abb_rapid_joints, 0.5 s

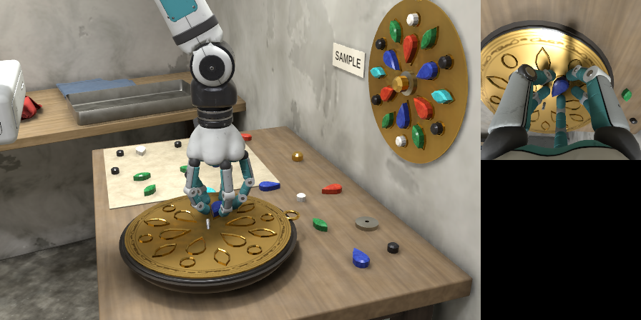R joints 19 35 120 1 26 33, 476 -139 59, -1 1 -100, 61 -79 -1, 40, tips 0 -28 146, 27 -9 147, 16 22 147, -16 23 147, -26 -9 147. Torso joints 748. Base. Camera 258 -916 470, 30 88 -38, 94 -33 -3
MoveAbsJ [18.7,34.7,120.0,0.7,26.0,33.3], vmax, fine, tool0;
g_MoveTo 39.6;
Set_thumb [0.0,-27.7,146.3];
Set_index [26.6,-8.5,146.8];
Set_middle [16.0,22.3,147.0];
Set_ring [-16.5,23.0,146.8];
Set_little [-26.5,-8.7,146.5];
Set_torso [748.4];
Set_base [0.0,0.0,0.0];

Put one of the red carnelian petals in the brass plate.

MoveAbsJ [10.6,29.3,122.0,0.5,29.1,36.9], vmax, fine, tool0;
Set_thumb [0.0,-27.1,146.3];
Set_index [27.0,-8.8,146.8];
Set_middle [15.7,22.6,147.1];
Set_ring [-16.0,22.2,146.8];
Set_little [-26.4,-8.2,146.5];
Set_base [0.0,0.2,0.0];
